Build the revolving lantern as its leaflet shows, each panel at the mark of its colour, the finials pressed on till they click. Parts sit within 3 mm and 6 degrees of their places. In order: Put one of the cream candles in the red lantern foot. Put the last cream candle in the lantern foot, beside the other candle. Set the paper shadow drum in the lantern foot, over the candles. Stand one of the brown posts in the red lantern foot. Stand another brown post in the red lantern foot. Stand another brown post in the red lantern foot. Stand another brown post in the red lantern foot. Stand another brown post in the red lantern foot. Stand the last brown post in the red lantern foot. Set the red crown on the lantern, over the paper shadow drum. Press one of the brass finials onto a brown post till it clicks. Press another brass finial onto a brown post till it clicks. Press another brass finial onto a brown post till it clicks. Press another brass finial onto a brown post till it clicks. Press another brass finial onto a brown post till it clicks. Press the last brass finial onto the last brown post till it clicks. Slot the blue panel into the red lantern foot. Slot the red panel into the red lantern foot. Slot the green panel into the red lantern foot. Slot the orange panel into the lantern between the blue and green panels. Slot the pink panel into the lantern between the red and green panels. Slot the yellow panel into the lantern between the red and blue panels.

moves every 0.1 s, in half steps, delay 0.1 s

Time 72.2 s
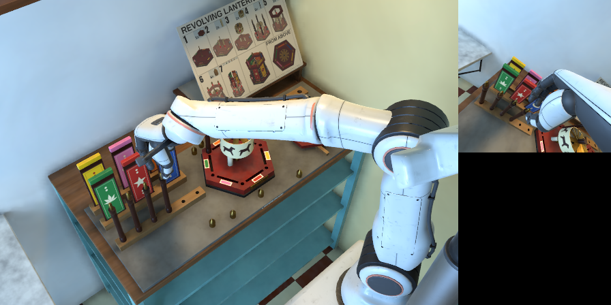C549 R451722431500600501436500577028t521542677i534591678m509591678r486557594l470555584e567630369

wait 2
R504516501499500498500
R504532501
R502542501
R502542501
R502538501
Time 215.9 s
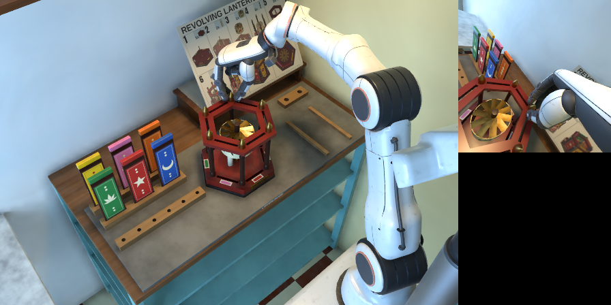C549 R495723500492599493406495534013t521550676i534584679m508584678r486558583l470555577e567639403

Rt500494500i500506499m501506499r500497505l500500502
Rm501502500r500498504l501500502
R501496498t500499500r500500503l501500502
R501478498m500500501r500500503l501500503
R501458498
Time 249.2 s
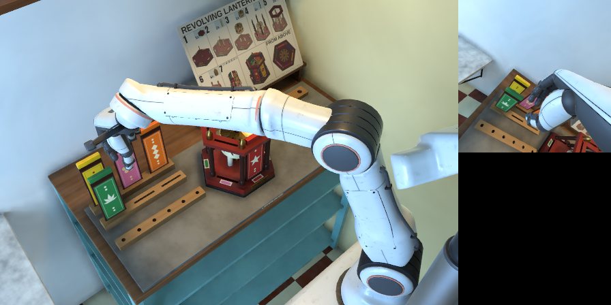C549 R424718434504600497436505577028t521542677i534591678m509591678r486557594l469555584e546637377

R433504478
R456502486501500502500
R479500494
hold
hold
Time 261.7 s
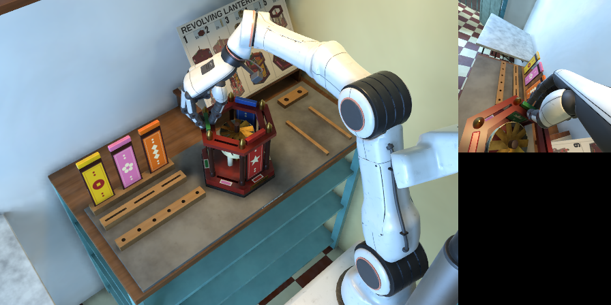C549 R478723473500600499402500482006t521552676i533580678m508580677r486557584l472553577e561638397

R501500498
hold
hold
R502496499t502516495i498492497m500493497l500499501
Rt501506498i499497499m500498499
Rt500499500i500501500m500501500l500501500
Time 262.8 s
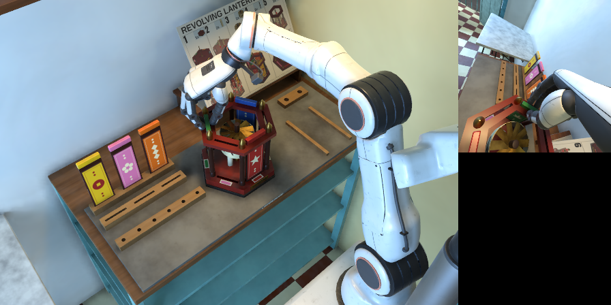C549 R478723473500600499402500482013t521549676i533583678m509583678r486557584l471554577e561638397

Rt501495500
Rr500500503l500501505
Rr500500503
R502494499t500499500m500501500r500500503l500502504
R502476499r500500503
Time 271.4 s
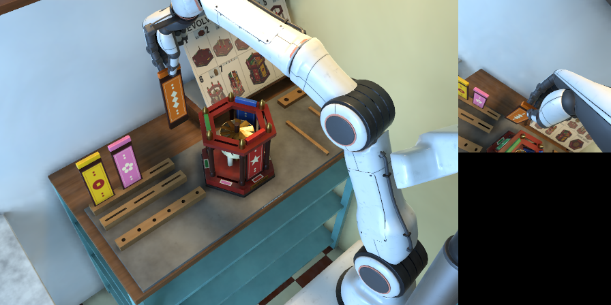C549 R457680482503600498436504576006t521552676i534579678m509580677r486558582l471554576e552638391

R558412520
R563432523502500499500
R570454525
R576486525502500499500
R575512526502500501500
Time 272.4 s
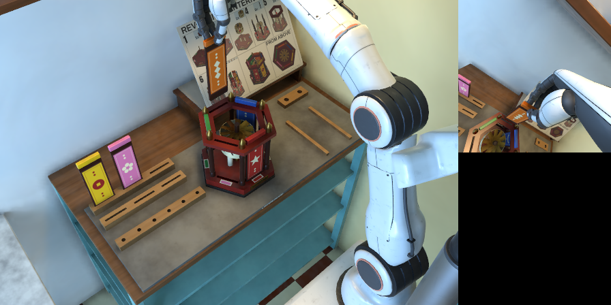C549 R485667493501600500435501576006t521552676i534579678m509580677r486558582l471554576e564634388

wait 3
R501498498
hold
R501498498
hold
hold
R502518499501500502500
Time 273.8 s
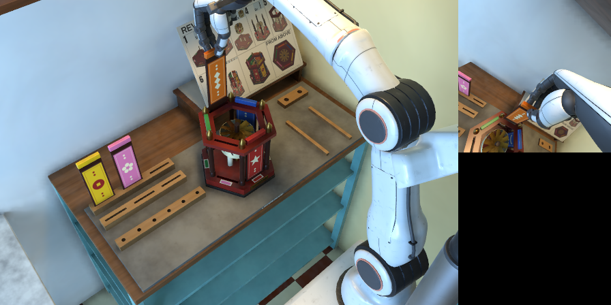C549 R485677492500600500435500576006t521552676i534579678m509580677r486559582l471554576e566633386

R502508499
R503502497
hold
hold
R502520499
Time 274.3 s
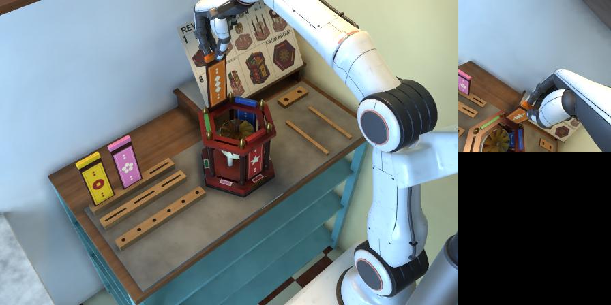C549 R485679492499600500435500576006t521552676i534579678m509580677r486558582l471554576e566633385

R502544499
R502564499
R502572499
R501578498
R502578499502502501500
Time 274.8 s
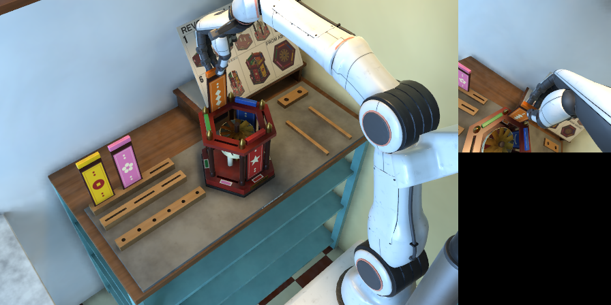C549 R485694493500600499435500576006t521552676i534579678m509580677r486559582l471554576e567633384

R502576499
R503572497
R503560497
R501544498
R502530499
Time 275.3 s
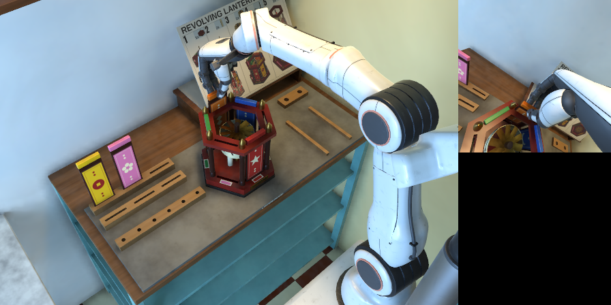C549 R485713493499600500436499577006t521552676i534579678m509580677r486559582l471554576e566633385

R502522499
R504518499
R501514498
R501508498
hold
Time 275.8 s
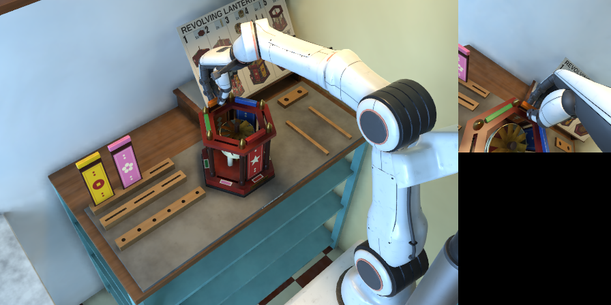C549 R485719493499600500436499577006t521552676i534579678m509580677r486559582l471554576e566633385

hold
hold
R502506499
R502516499
R502520499
R501514498
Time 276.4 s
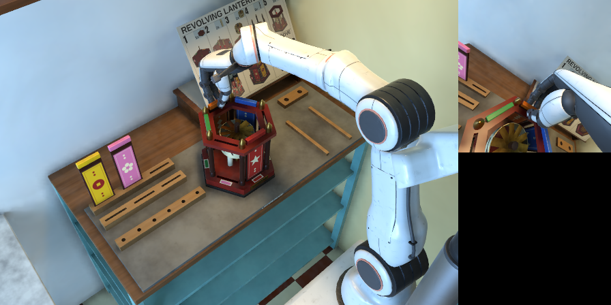C549 R485722493499600500436499577006t521552676i534579678m509580677r486559582l471554576e566633386

R501506498
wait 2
Rt502516495i498492497m499493497l500500501
R502496499t500505498i499497499m500498499
Rt500499500i500501500m500501500r500500499l501500500
Rt500499500i500501500m500501500r500499500l501500500
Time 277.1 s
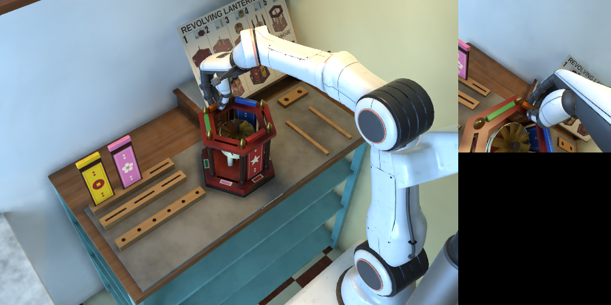C549 R485723493499600500436499577008t521551676i534580678m509580677r486559582l470554577e565633386

Rt500499500i500502500m500502500r500499500
Rt500498500i500502500m500502500r500501500
Rt500495500i500507500m500506500r500500502l500500501
Rt500493500i500508500m500507500r500499506l501500502
Rt500495500m500506500r499499505l501500502
Rl500501505
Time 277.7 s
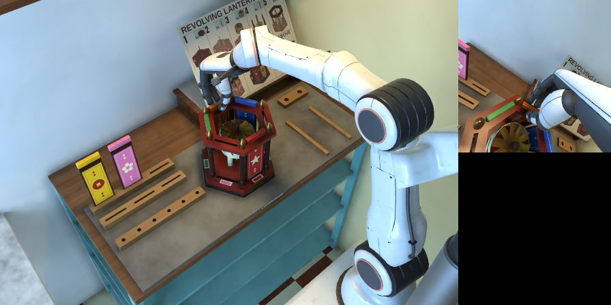C549 R485723493499600500436499577021t521545677i534587678m509587678r487558584l470554578e565633386

R503494497t500499500i500502500m500502500r500500503l500501505
R503476497r500500503
R502456499r500500503
R499442498r500500503l500501501
R494442495r500500503
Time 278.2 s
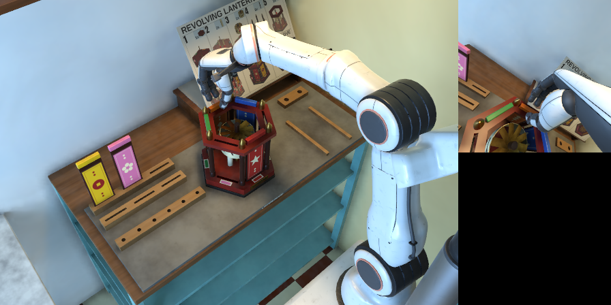C549 R485719493499600501436499577027t521542676i534591678m509591678r486557590l470555583e566633385

R479458487r500500503
R462478478498500499500l501500501
R437498465
R420508455499500498500
R412514451499498498500
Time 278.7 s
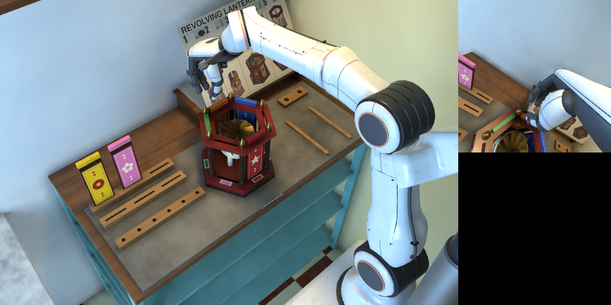C549 R477710488500600500436500577027t521542676i534591678m509591678r486557594l470555585e564633385

R412512451499498498500
R412512451
R410512452498500501500
R415512453498500501500
R412514451
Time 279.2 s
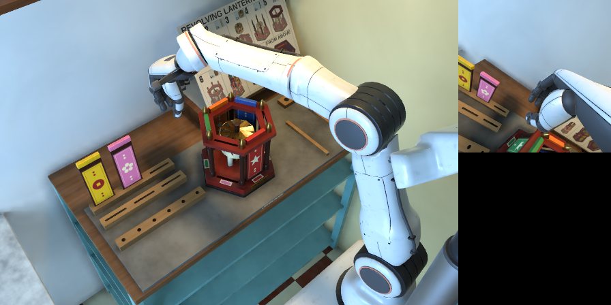C549 R452714475502600499436502577027t521542676i534591678m509591678r486557594l470555585e554636387

R412512451500498500500
R412512451498498499500
R417512454
R425512458
R444508467
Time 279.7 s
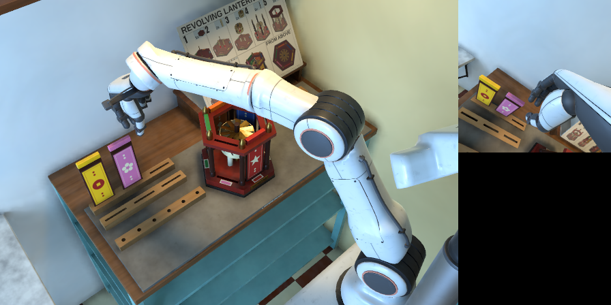C549 R428718463504600497436505576028t521542676i534591678m509591678r486557594l470555585e539643389

R462504478500500500500
R484500490
R497498497
hold
hold
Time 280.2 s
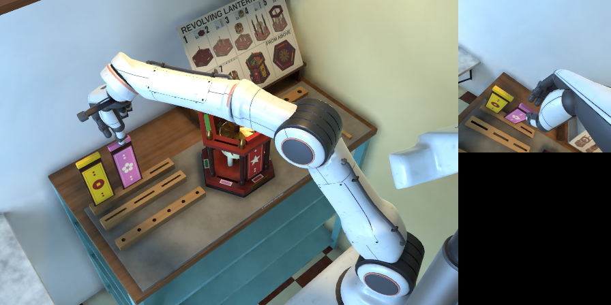C549 R418720457505600497436505576028t521542676i534591678m509591678r486557594l470555585e532647389

hold
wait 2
R504498501
hold
R502496501
hold
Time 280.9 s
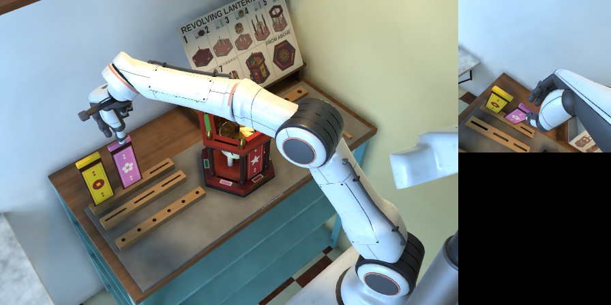C549 R419720458504600497436505576028t521542676i534591678m509591678r486557594l470555585e533647389

hold
R502514501498500501500
R503528503498502501500
R504534505498502499500
R503526503498502499500
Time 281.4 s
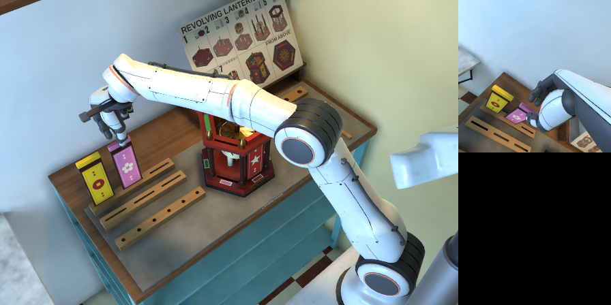C549 R418723458504600496436506577028t521542676i534591678m509591678r486557594l470555585e532648390

R503514503
hold
hold
hold
Rt500502500i500497500m500498500
Rt500505500i500494500m500496500
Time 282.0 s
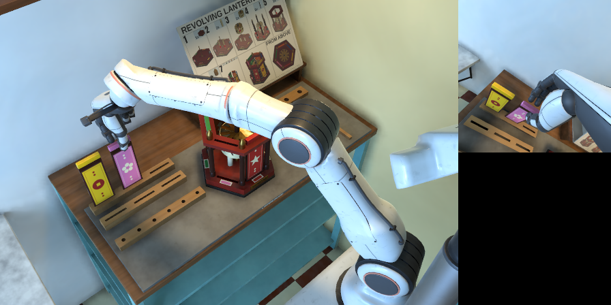C549 R418726459505600495437507577028t521542676i534591678m509591678r486557594l470555585e531649391

Rm500496500
Rt500504500i500494500m500496500
Rt500504500i500494500m500496500
Rt500504500i500494500m500496500
Rt500504500i500494500m500495500
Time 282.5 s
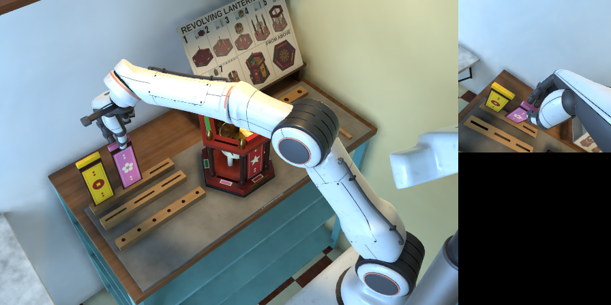C549 R418726459505600495437507577014t521548677i534583678m509585678r486557594l470555585e531649391

Rt500499500i500499499m500495500
Rm500495500
Ri499500499m500495500
Rt501507498i499496499m500499499r500500499l500500499
Rt501517495i498492498m500497497r500500496l500500497
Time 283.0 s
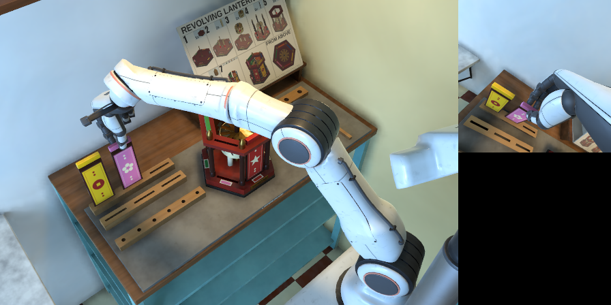C549 R418726459505600495437507577011t521547677i534580678m509579678r486557594l470555585e531649391

Rt502524493i498489497m499493496l501500496
Rt502523492i498489496m499491495r500500496l501501496
R504498499t502522493r500500496l501501496
Ri498488496r500500496l501501496
Rr500501496
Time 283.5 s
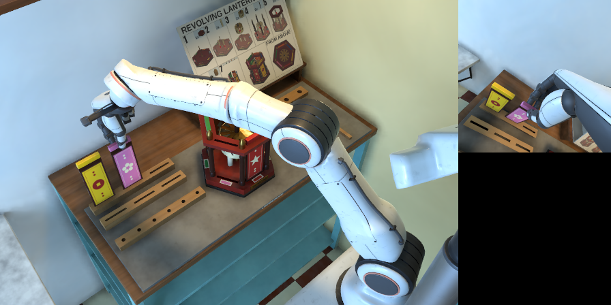C549 R418726459505600495437507577006t521551676i534579678m509579677r486557589l470556580e531649391

Rr499501496l500501497
hold
Rr499501497l501498500
Ri497490496
hold
Rl502498501
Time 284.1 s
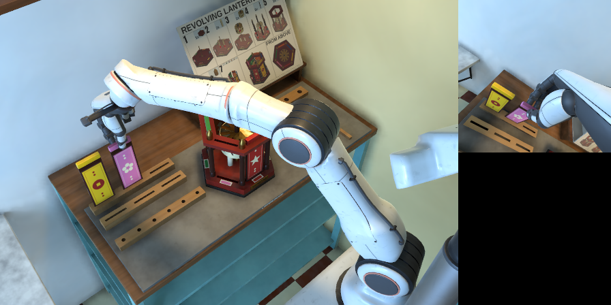C549 R418726459505600495437507577006t521551676i534578678m509579677r486558583l470556576e531649391

hold
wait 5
R502476501
R501452502
R505432503500502500500
R515426502500506500500
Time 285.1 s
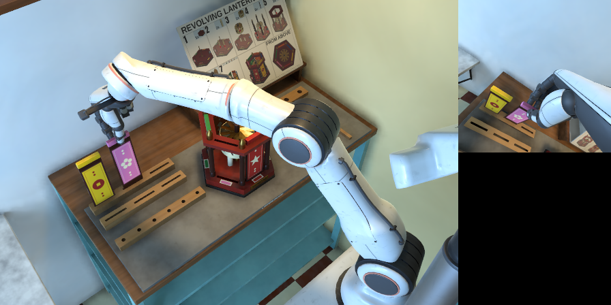C549 R418720459505600495437507577006t521551676i533579678m509579677r486558583l471554577e531648391

R536424502500514500500
R558422499501520502500
R570420498502526501500
R577418498502530499500
R577420498501530498500
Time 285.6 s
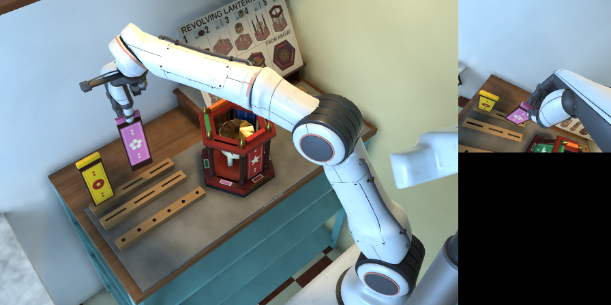C549 R431699459502600496451505587006t521551676i533579678m509579677r486558583l471554577e539642386

R579420499501530498500
R579418497501530498500
R579418497501530498500
R579420497501530498500
R581424499501530496500
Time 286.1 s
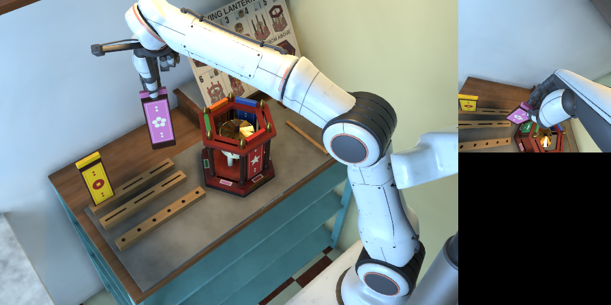C549 R451678458500600497478503598006t521551676i533579678m509579677r486558583l471554577e551636380

R587434497501532496500
R591446498501536496500
R595464497501536496500
R596482498501536496500
R593498497503536495500
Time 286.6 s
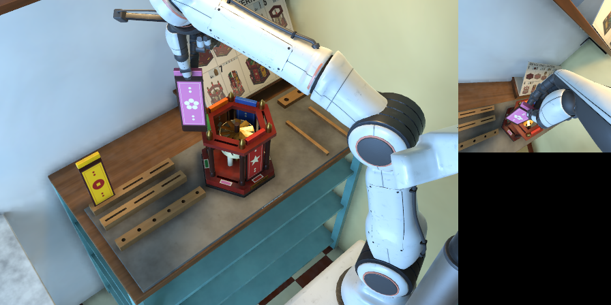C549 R474664458499600499510501600006t521551676i533579678m509579677r486558583l471554577e560632376

R585508497503534495500
R565514499501526496500
R544514501499518496500
R523510499
hold
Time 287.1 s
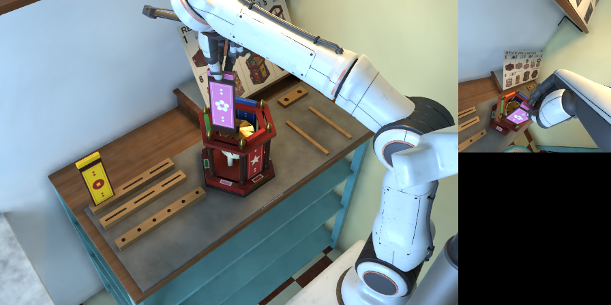C549 R491666457500600500533500594006t521551676i533579678m509579677r486558583l471554577e569630371

hold
hold
R502498501499500498500
R504500501
R505512503502502501500
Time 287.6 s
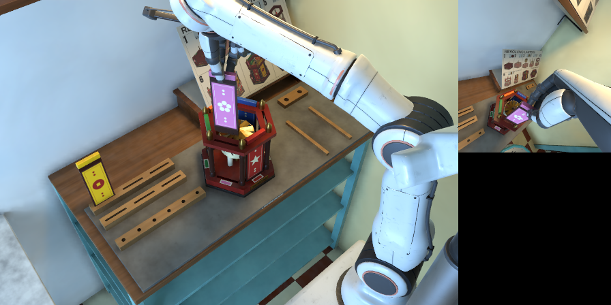C549 R491666457501600500533499594006t521551676i533579678m509579677r486558583l471554577e568630371

R505524503503504503500
R504534501
R502540501
R502536501
R502526499
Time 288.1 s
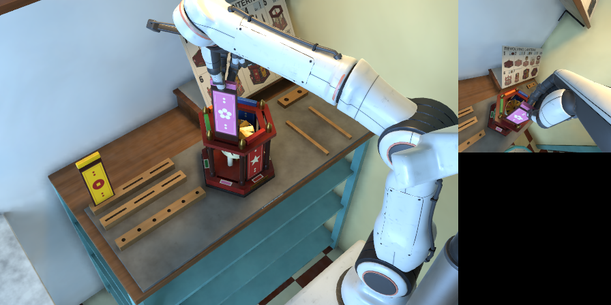C549 R492675458500600501535499594006t521551676i533579678m509579677r486558583l471554577e570630370

R504516499502500501500
R504512499
R502506499
hold
hold
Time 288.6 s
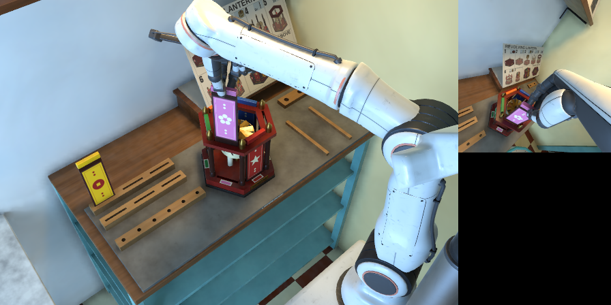C549 R492679458500600502535498594006t521551676i533579678m509579677r486558583l471554577e572630369

hold
R504520499
R504544499
R502564501
R502572501499500502500
R502580499
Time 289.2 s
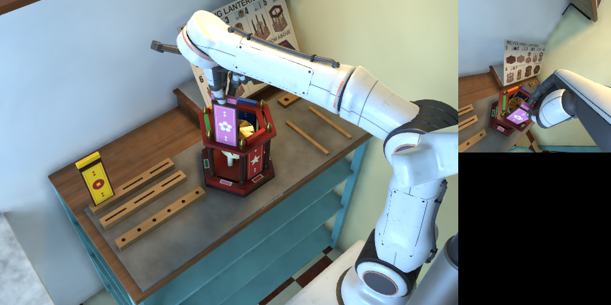C549 R492687458500600502535498594006t521551676i533579678m509579677r486558583l471554577e572630369

R504580499
R504578499
R504572499
R502558499501502502500
R502544499
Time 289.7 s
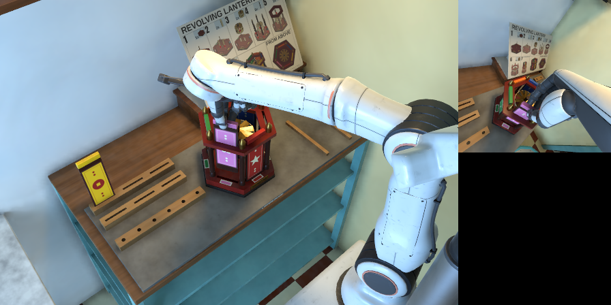C549 R492709458499600501535499594006t521551676i533579678m509579677r486558583l471554577e572630369

R502530499501500502500
R504520501
R504516501
R502516499
hold
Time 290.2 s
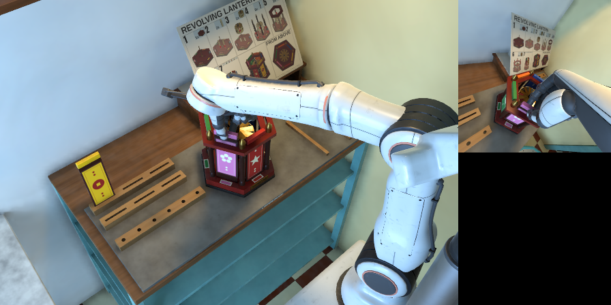C549 R492717458498600502535499594006t521551676i533579678m509579677r486558583l471554577e571630370

R502502499
hold
hold
R502506499
R502516499
R502520499
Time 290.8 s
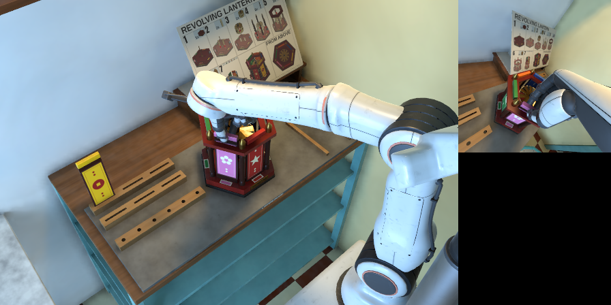C549 R492719458498600502535499594006t521551676i533579678m509579677r486558583l471554577e571630370

R502516501
R502508499
R502502499
hold
hold
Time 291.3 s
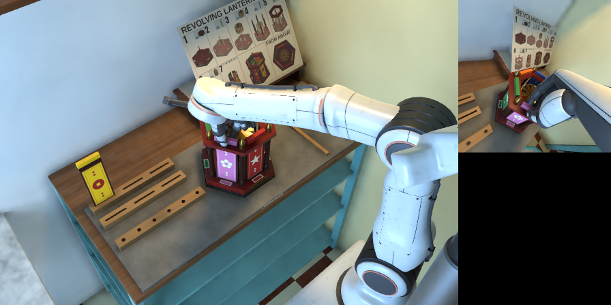C549 R492723458498600502535499594006t521551676i533579678m509579677r486558583l471554577e570630370

Rt501511497i499495498m500495498l500500501
R502496499t499500500i500499500m500499500r500500499l500500501
Rt500499500i500501500m500501500r500500499l501500500
Rt500499500i500502500m500502500r500499500l501500500
Rt500499500i500502500m500502500r499500500
Rt500498500i500503500m500503500r500501500
Rt500493500i500509500m500508500r500499503l501500502
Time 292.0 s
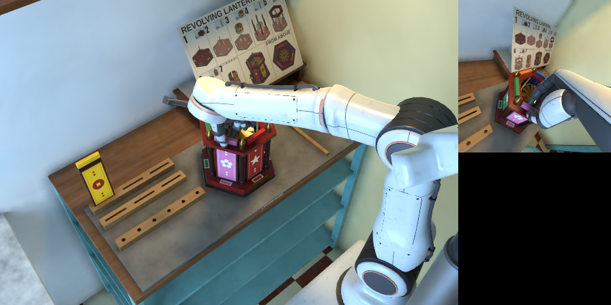C549 R492723458498600502535499594011t521549677i534581678m509582678r486558583l470554577e570630370

Rt501494500r500499506
Rr500499506l500501505
Rt500499500r500500506
R502494499t500499500i500501500m500502500r500501505l500501504
R502476499r500500503
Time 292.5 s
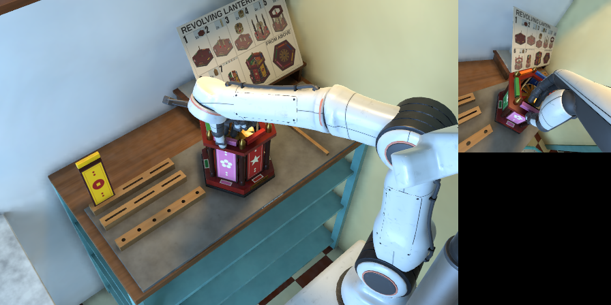C549 R492723458498600502535499594026t521543677i534590678m509590678r486557590l470554582e570630370

R502454499r500500502l500501502
R500440500
R491440498500496500500
R472460496500490500500
R449484490498482499500
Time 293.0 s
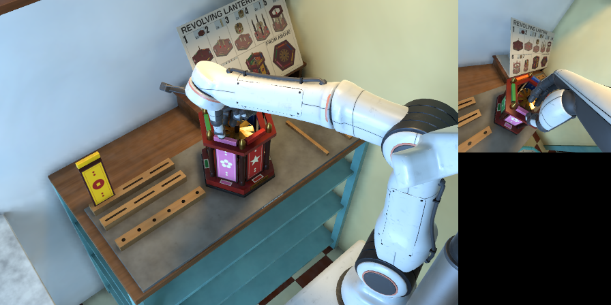C549 R491711458498600502534499594028t521542677i534591678m509591678r486557593l469555585e572630369

R423502486498474499500
R403508483498468501500
R394512482498464501500
R392512482498464501500
R392512482499464502500
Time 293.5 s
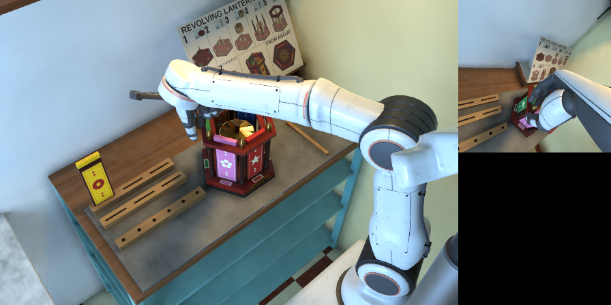C549 R470711454500600500510500599028t521542677i534591678m509591678r486557593l469555585e562632373

R395512484499464502500
R394510482499464502500
R394512480497464503500
R396512479497464505500
R394510482499464504500
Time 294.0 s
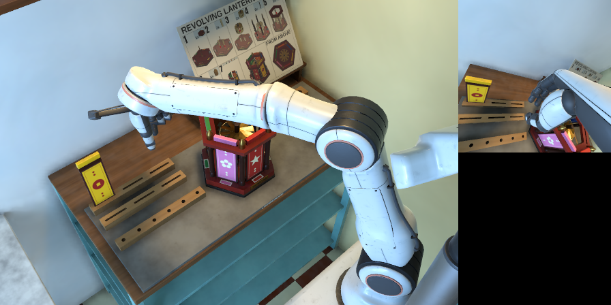C549 R440715449503600497477503597028t521542677i534591678m509591678r486557593l469555585e546637379

R394510482499464502500
R394510482499464502500
R401510484499466504500
R412508485499470504500
R432506489499478504500
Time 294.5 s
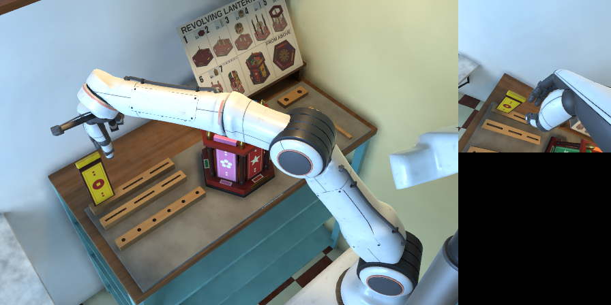C549 R411718445505600497446505584028t521542677i534591678m509591678r486557593l469555585e528649384

R454504493499484504500
R480500496
hold
hold
hold
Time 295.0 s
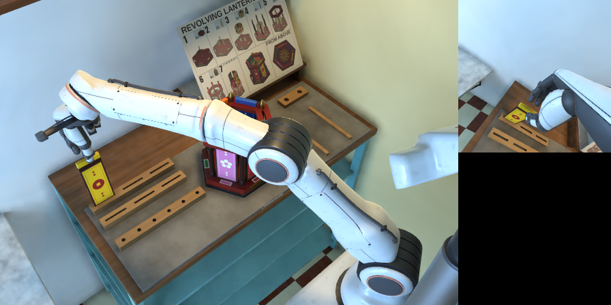C549 R400719443505600497436505577028t521542677i534591678m509591678r486557593l469555585e520656387

R501514504498500501500
R500528506498500499500
R500534506498502499500
R501524504498502499500
R504512501
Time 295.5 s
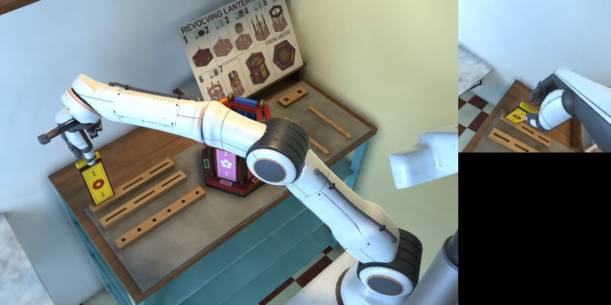C549 R400724444505600495436507577028t521542677i534591678m509591678r486557593l469555585e519657388

R502502501
hold
hold
R504498499t500504500i500496500m500498500
Rt500506500i500494500m500496500
Ri500494500m500496500
